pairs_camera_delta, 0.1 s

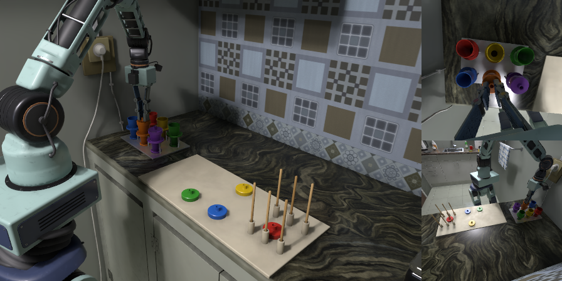R -253 -96 1239, -2 91 41, 89 20 -41, 13. Base. Camera 560, 2 -91 -42

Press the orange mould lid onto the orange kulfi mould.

position x=+0 y=+11 z=+5 rotation rx=+0.2 ry=+0.0 rz=+0.1 grip=-3 | base forward=+0 left=+0 turn_left=+0.0
